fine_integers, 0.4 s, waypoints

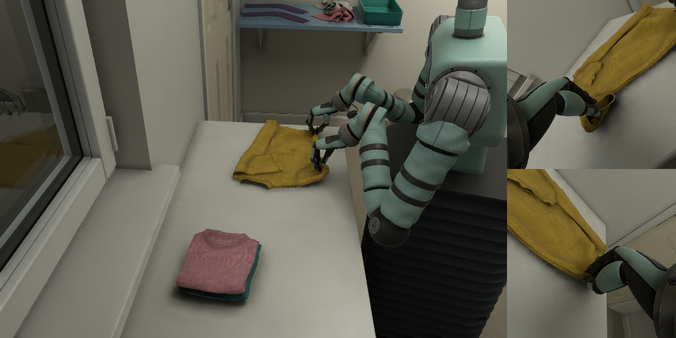R 390 -130 824, 11 0 -99, 99 2 11, 0, tips 13 36 102, 17 48 105, 3 48 104. L 336 77 837, 10 2 -99, -98 -18 -10, 0, tips 12 -34 106, 18 -43 106, 2 -41 105. Base. Camera 200 1105 1542, 25 -78 -58, -95 -32 1
38988,-12977,82360,21476,21814,1132,0,1339,3603,10211,1734,4788,10463,300,4769,10413,33610,7707,83686,-23533,19563,-1036,0,1199,-3450,10576,1807,-4337,10586,153,-4080,10547,0,0,0

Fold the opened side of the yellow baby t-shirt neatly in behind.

39215,-13006,83060,21533,21870,1056,0,1468,4796,9706,1682,3747,10045,352,4442,10288,34381,7717,85733,-23241,19973,-875,27,1539,-5939,9592,1522,-2644,9792,413,-3417,10128,-2,0,-1
